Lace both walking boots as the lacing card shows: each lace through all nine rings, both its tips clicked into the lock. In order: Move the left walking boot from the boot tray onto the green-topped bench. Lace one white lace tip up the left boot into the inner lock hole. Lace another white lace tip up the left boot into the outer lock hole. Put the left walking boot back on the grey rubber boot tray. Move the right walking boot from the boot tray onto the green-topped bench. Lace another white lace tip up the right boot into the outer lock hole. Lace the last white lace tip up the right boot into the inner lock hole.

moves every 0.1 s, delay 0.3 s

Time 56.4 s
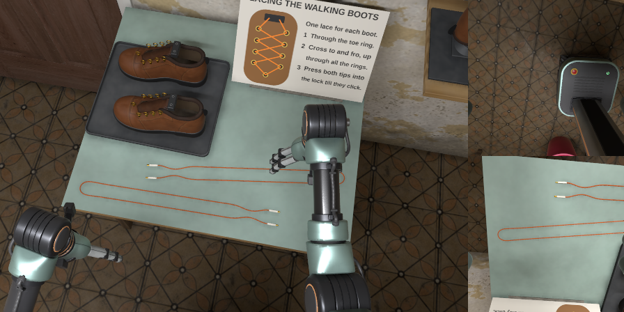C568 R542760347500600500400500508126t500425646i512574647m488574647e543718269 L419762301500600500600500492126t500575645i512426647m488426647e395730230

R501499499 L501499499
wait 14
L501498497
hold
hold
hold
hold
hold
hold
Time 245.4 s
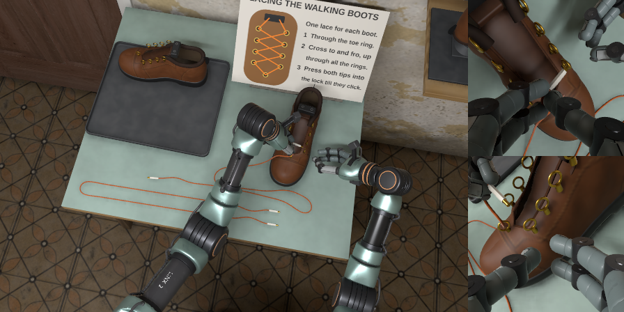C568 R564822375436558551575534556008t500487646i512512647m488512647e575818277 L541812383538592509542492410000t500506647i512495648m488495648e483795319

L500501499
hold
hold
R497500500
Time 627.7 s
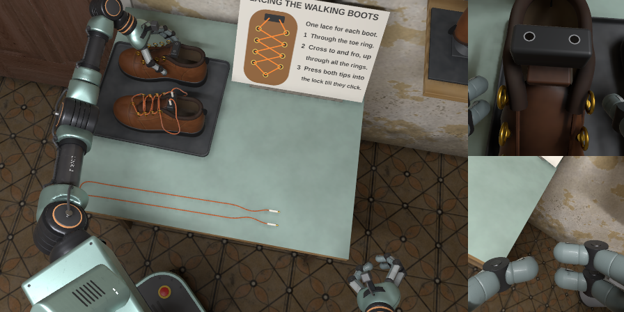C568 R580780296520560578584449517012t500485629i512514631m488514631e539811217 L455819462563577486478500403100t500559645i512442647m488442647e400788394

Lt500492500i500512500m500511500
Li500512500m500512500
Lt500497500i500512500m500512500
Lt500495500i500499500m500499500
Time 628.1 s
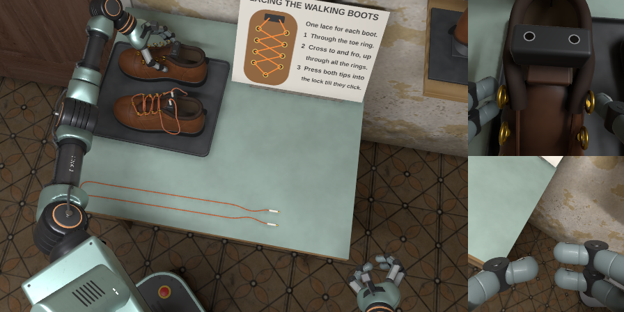C568 R580780296520560578584449517012t500485629i512514631m488514631e539811217 L455818462562577486478500403078t500548645i512453647m488452647e400788394

Lt500492500i500498500
Lt500501500i500501500m500501500
Lt500491499i500513499m500513499
Lt500480496i500522497m500523497
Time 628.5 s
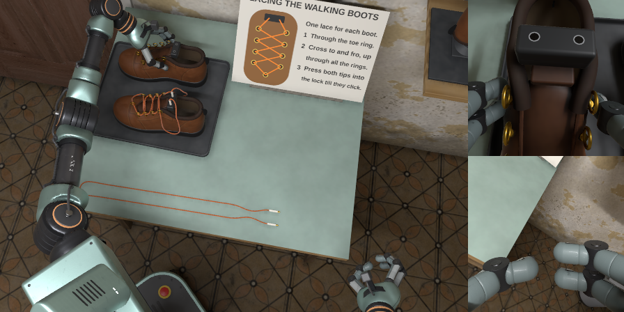C568 R580780296520560578584449517012t500485629i512514631m488514631e539811217 L455818462563577486478500403070t500542646i512457647m488454647e400788394

Lt500470493i500527495m500527496
Lt500470493
Lt500469492i500527494m500527495
Lm500528495
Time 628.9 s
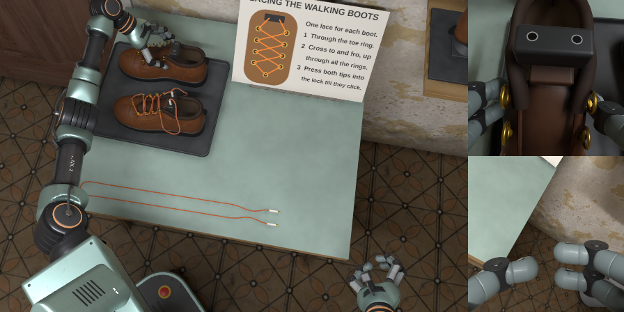C568 R580780296520560578584449517012t500485629i512514631m488514631e539811217 L455818462563577486478500403065t500540645i512460647m488457647e400788394

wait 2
L500496497
L501491497
L506482496
L514474494
L527472489
L538477484500499500500
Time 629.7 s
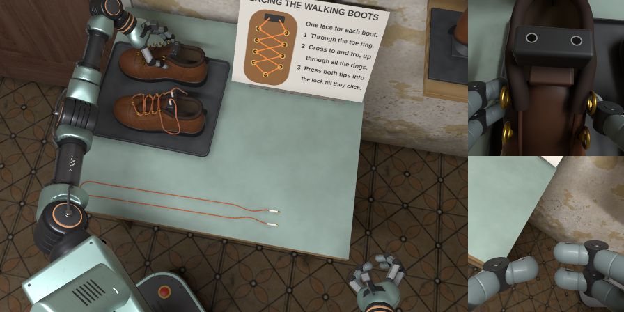C568 R580780296520560578584449517012t500485629i512514631m488514631e539811217 L455817462562577485478500403064t500540645i512461647m488458647e400788394

L547484480
L550491479500498500500
L553494476501497500500
L552495475501496500500
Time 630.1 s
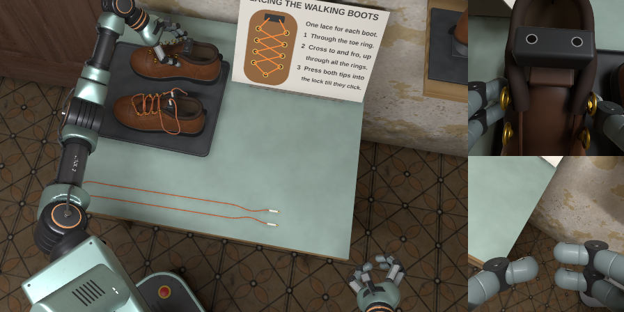C568 R580780296520560578584449517012t500485629i512514631m488514631e539811217 L470808456563577486479500402064t500541645i512461646m488458647e406789393

L551495472500493499500
L549496470500491499500
L548497468500490500500
L549497467500489500500
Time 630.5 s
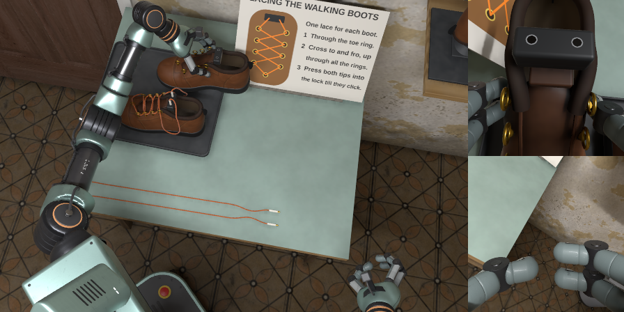C568 R580780296520560578584449517012t500485629i512514631m488514631e539811217 L492807445563577491485500401064t500540645i512461646m488458647e416796390

L547497468500488500500
L547498468500485499500
L543498470500481499500
L542498469499477500500
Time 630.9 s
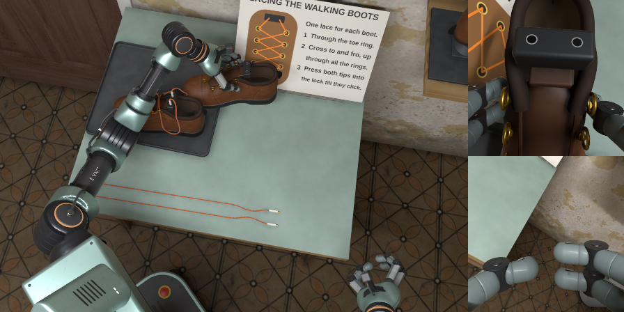C568 R580780296520560578584449517012t500485629i512514631m488514631e539811217 L511807432564577501501500400064t500540645i512461647m488458647e427805383

L539497471500474500500
L540498471500472500500
L539499473500473500500
L540498473500472500500
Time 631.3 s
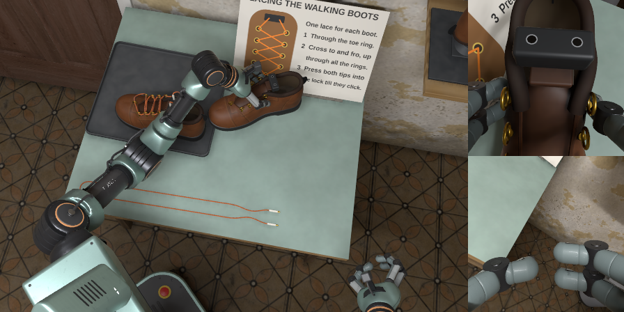C568 R580780296520560578584449517012t500485629i512514631m488514631e539811217 L529808419561577520532500405064t500541645i512461646m488458647e444812369

L540499475500472500500
L540500476500473500500
L539501479500475500500
L537502482501476500500
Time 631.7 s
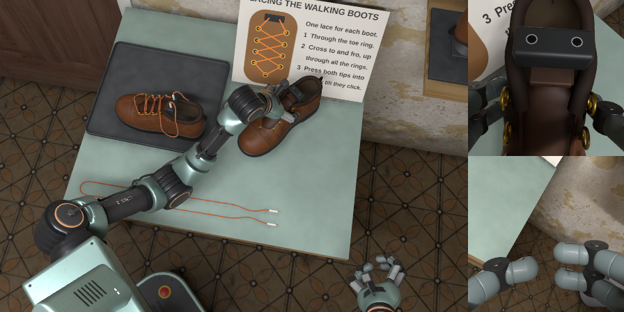C568 R581780296520560578584449517012t500485629i512514631m488514631e539811217 L545808409548577542567500426064t500541645i512461646m488458647e463810349

L533504485501479500500
L526507489500483500500
L519509492500487500500
L510508495500492500500
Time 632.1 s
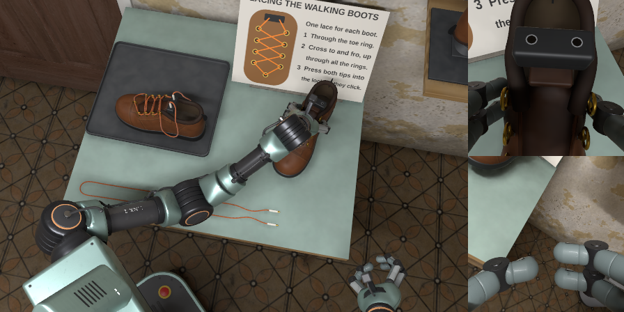C568 R581780295520560578584449517012t500485629i512514631m488514631e539811217 L560811401531577557588500452064t500541645i512461646m488458647e475797338

L503506497
L498502499500499500500
hold
hold
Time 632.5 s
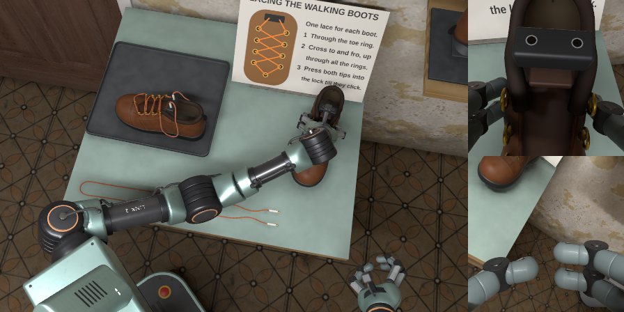C568 R581780295520560578584449517012t500485629i512514631m488514631e539811217 L566815398522576560593501464064t500541645i512461646m488458647e479787337

hold
hold
L498497500
L497497501
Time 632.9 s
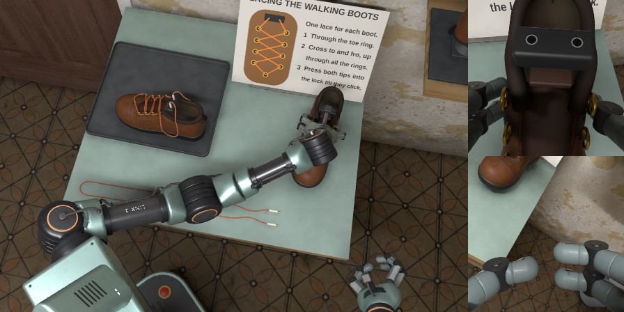C568 R581780295520560578584449517012t500485629i512514631m488514631e539811217 L566815398522576561594501465064t500541645i512461646m488458647e479787337

hold
L496497500
hold
hold
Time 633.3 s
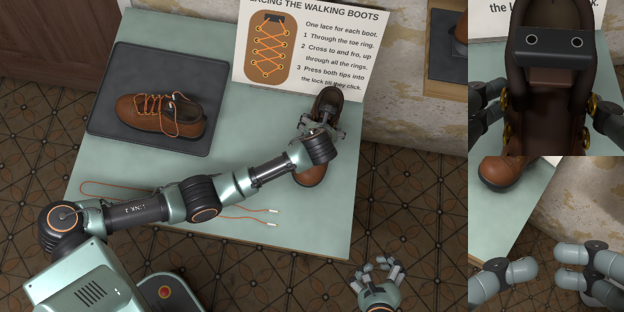C568 R581780295520560578584449517012t500485629i512514631m488514631e539811217 L566815398522576561594501465064t500541645i512461646m488458647e479787337

L498498499
L498500499
L498502499
L498504499
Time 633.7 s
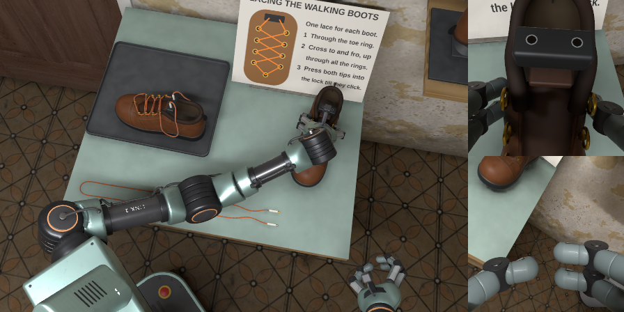C568 R581780295520560578584449517012t500485629i512514631m488514631e539811217 L566815399522576561594501465064t500541645i512461646m488458647e479787337

L497505499
L497505499
L498503499
L498503499t500476495i500520497m500520497
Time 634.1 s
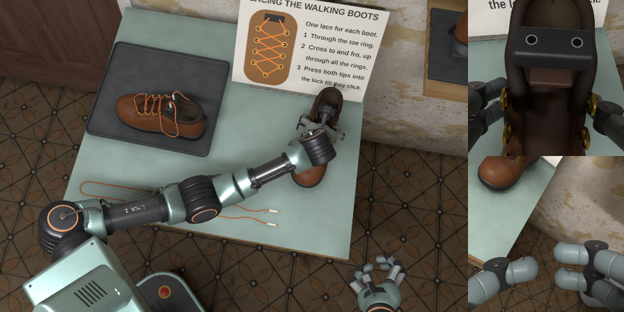C568 R581780295520560578584449517012t500485629i512514631m488514631e539811217 L566818399522576561594501465064t500541645i512461646m488458647e479788337

L498502499t500492499i500507499m500507499
Lt500501500i500499500m500499500
Lt500502500i500498500m500498500
Lt500503500i500497500m500497500
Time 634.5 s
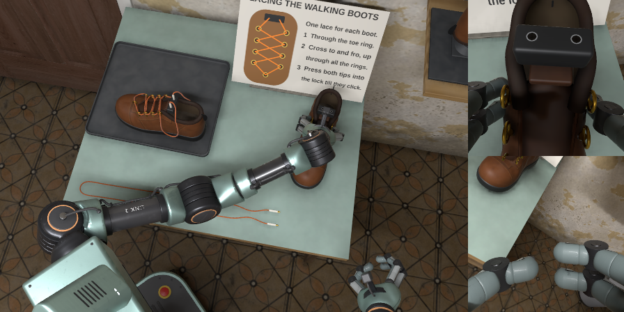C568 R581780295520559578584449517012t500485629i512514631m488514631e539811217 L566819399522576561594500465065t500541645i512460647m488457647e478789337

Lt500503500i500496500m500496500
Lt500513500i500488500m500488500
Lt500513500i500487500
Lm500493500
hold
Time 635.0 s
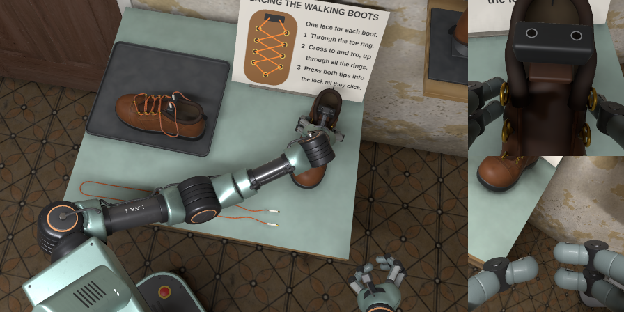C568 R581780295520559578584449517012t500485629i512514631m488514631e539811217 L566820398522577560594501465074t500545645i512456647m488453647e478789337

Lt500501500
hold
hold
hold
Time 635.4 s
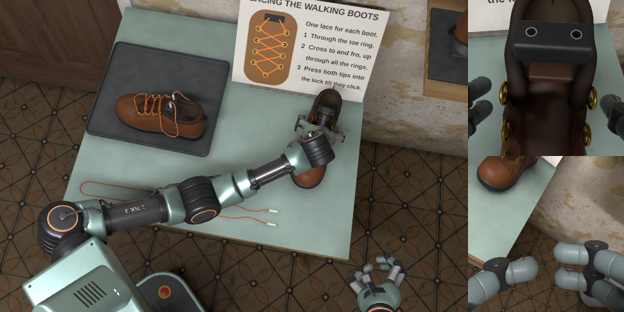C568 R581780295520559578584449517012t500485629i512514631m488514631e539811217 L566820398522577560594501465095t500557645i512445647m488444647e478789337

L498494499
L497487498499500500500
L497477497498500500500
L497470497497500501500
L497463496497500501500
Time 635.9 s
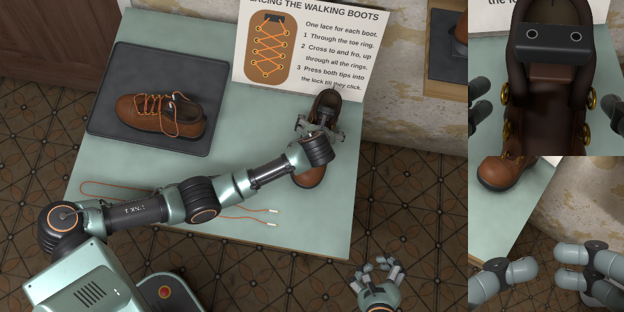C568 R581780295520559578584449517012t500485629i512514631m488514631e539811217 L566819398522577560594501465096t500557645i512444647m488444647e478789337

L496459495497500500500
L496455493497500500500
L496451493497501500500
L496455493498501499500
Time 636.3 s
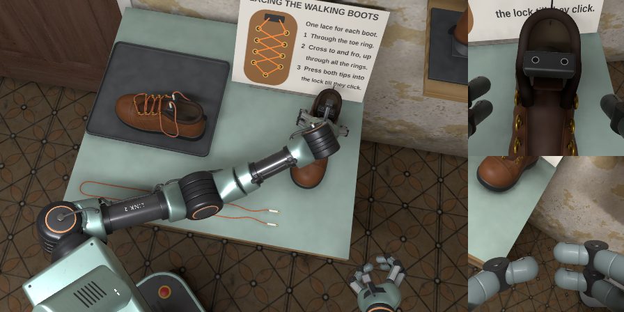C568 R581780295520559578584449517012t500485629i512514631m488514631e539811217 L565806397521579557594500465096t500557645i512444647m488444647e480783338

L495463495
L496475496
L497486498499500500500
hold
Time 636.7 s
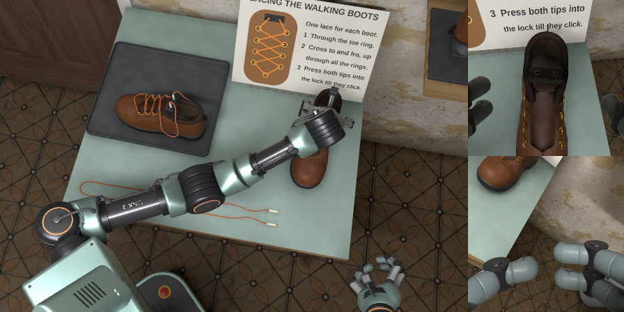C568 R581780295520559578584449517012t500485629i512514631m488514631e539811217 L564786394523581555593498464096t500557645i512444647m488444647e481771339

hold
hold
hold
hold
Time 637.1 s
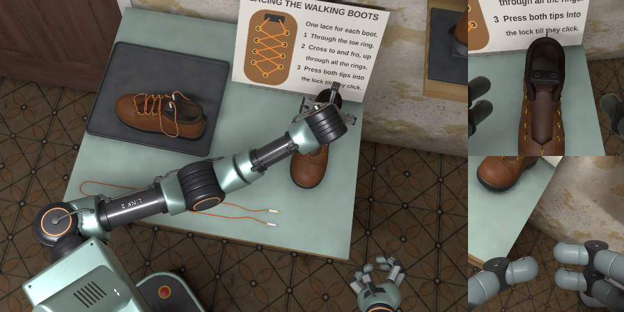C568 R581780295520559578584449517012t500485629i512514631m488514631e539811217 L564783393522581554593498464096t500557645i512444647m488444647e481768339

hold
hold
L498500500
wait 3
R497507499499500500500t500499500i500501500m500501500 L497505499497506500500t500491500i500508500m500507499
R494516498497500500500 L496512499494513499500t500487500i500512500m500511500
R490530497495500501500 L493521499489522498500i500512500m500511500
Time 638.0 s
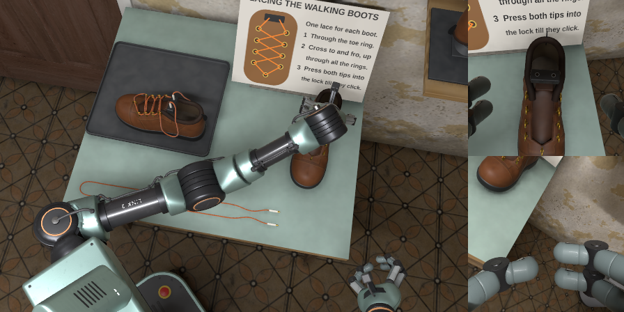C568 R581780295520559578584449517012t500485629i512514631m488514631e539811217 L564783393522581554593498464096t500557645i512444647m488444647e481768339

R486540496494500501500t500499500 L490526498487531497500t500493500i500512500m500512500
R483547494493500501500 L486526495488538496500i500512500m500512500
R482547492493500501500 L483522491491542493500t500496500i500512500m500512500
R485537493494499502500 L479514487496543490500t500494500i500512500m500512500
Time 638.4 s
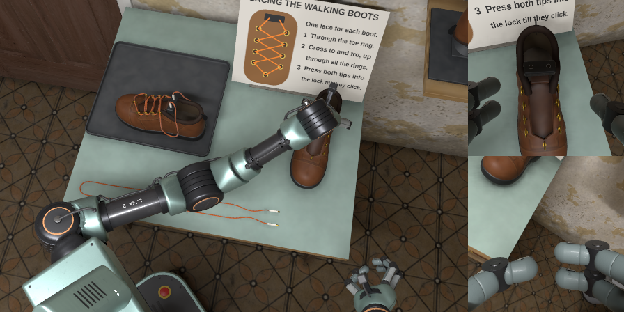C568 R578790294520563575585451519013t500485629i512515631m488515631e534817214 L563789392534586538583492444073t500545645i512456647m488455647e478781344

R489524494 L475509483500542488500t500489500i500505500m500510500
R494512497498500500500 L471505479504542487500t500488500i500505500m500505500
L467503475507542486500t500492500i500501500m500501500
L466500474508539485500t500498499i500506499m500504499
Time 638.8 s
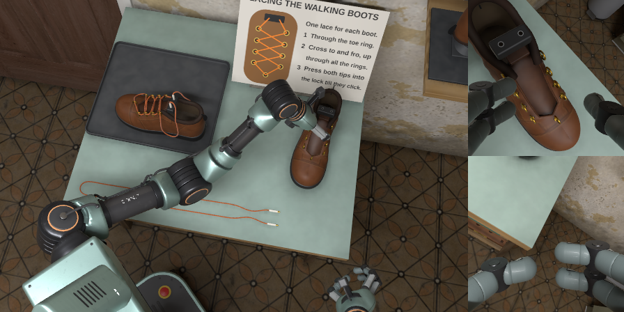C568 R572807292518570569586455524014t500484629i512515631m488515631e526824209 L556798388555584503537479409054t500540645i512470647m488469647e468798353

L467499474508535486500t500497500i500502500m500502500
L475499479507526490500t500498500m500502500
L483499485505518493500t500494499i500503499m500503499
L492499493502509497500t500499500i500501500m500501500
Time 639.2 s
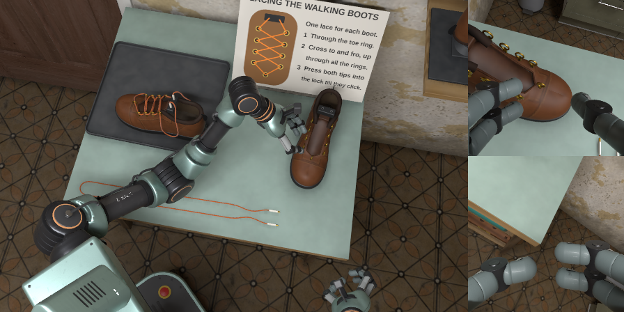C568 R571809291518571568586455524014t500484629i512515631m488515631e526825209 L543799378565572476478487403040t500531645i512474646m488473646e456811358

Lt500497500i500503500m500503500
Lt500500501i500499501m500498501
hold
Li500498500m500498500
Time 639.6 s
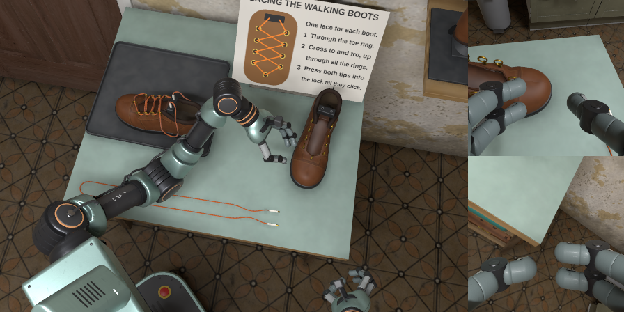C568 R571809291518571568586455524014t500484629i512515631m488515631e526825209 L537799372565568466457496410035t500527645i512475646m488476646e452814360

hold
hold
L500498499
hold
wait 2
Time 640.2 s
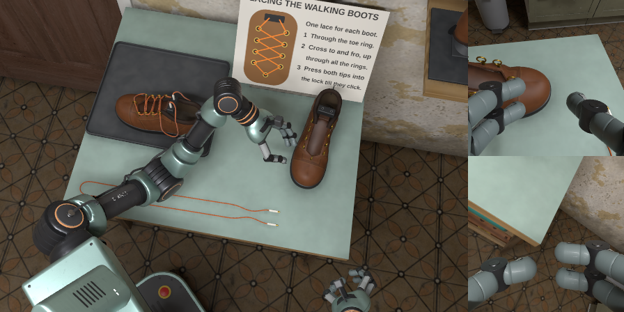C568 R571809291518571568586455524014t500484629i512515631m488515631e526825209 L537799373565568466457496410036t500527646i512474647m488474647e452813360

R499497499 L499497500
R499490499e500491501 L499490500e500491500
R499481500e500482502 L499481500e500482500
R499474500500500500500e500477503 L499474499e500476500
R498474499e501477503 L498474499e501476501
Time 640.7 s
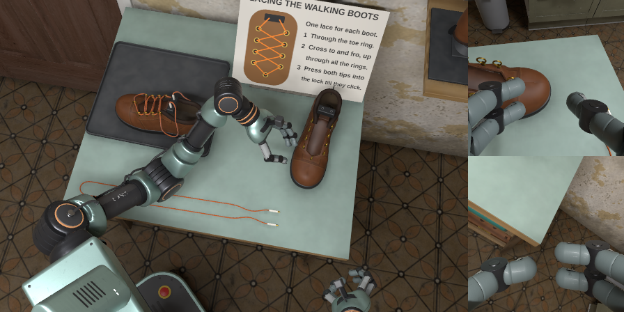C568 R571809291518571568586455524014t500484629i512515631m488515631e526824209 L537798372565568466457496410036t500527646i512474647m488474647e453812360

R499476499e501478503 L499476500e501477501
R499480500e499480501 L499481500e499480500
R499489500e497487500 L499489500e498487499
hold
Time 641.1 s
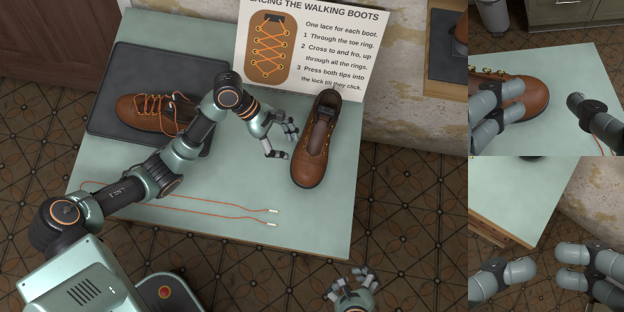C568 R571799291518571568586455524014t500484629i512515631m488515631e526814209 L537788372565568466457496410036t500527646i512474647m488474647e453802360

hold
hold
hold
hold
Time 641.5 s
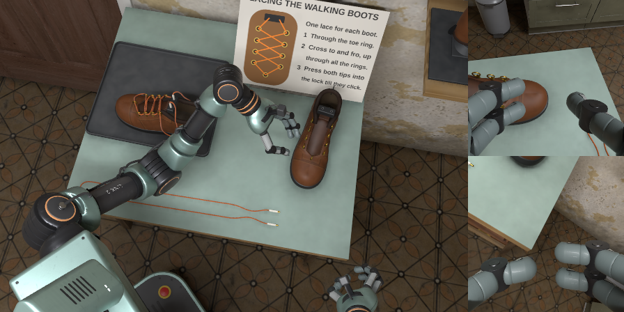C568 R571795291518571568586455524014t500484629i512515631m488515631e525810209 L537784372565568466457496410036t500527646i512474647m488474647e452799360

B499497505
B495491516
B491482530
B487473544
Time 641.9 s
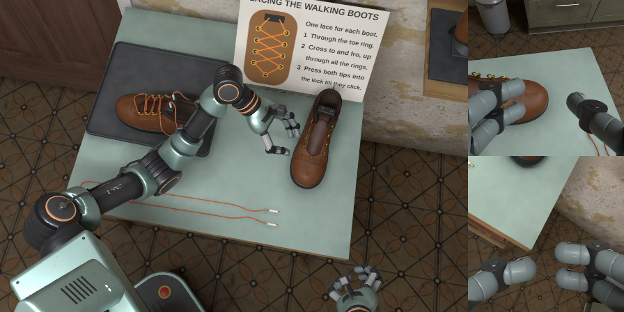C568 R571795291518571568586455524014t500484629i512515631m488515631e526811209 L537784373565568466457496410036t500527646i512474647m488474647e452799359

B484465556
B481460566
B479456572
B479453577
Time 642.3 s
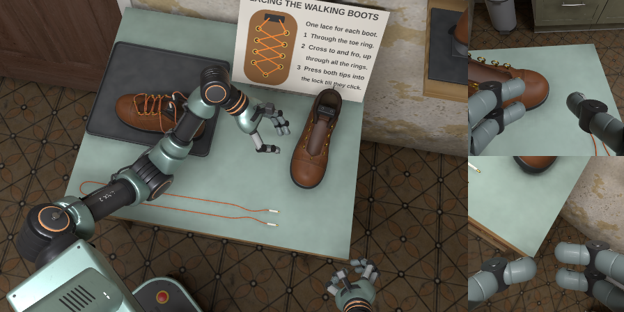C568 R569795296512571569584455531014t500484629i512515631m488515631e530811209 L529784374567568471464495407036t500527646i512474647m488474647e445799354

B479453576
B480455575
B481459569
B484464560
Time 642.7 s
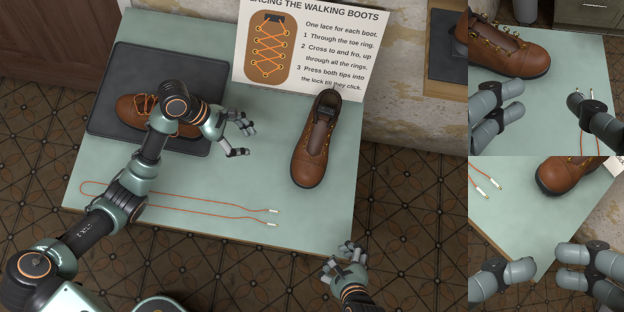C568 R561795306496571570574455549014t500484629i512515631m488515631e545811214 L504784373572568487486496401036t500527646i512474647m488474647e426799332

B486470549
B490479535
B494488521
R498498500
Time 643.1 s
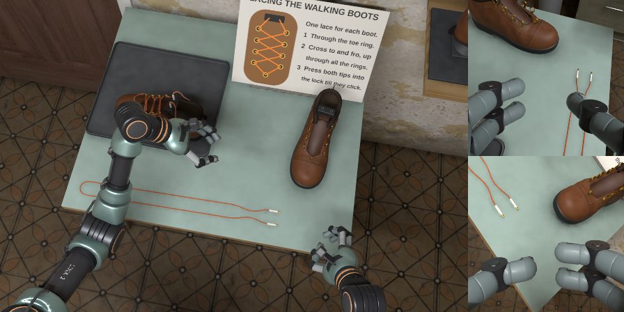C568 R554795313484571569565455561014t500484629i512515631m488515631e552811219 L487784369573568500503496400036t500527646i512474647m488474647e418799318

hold
hold
hold
hold
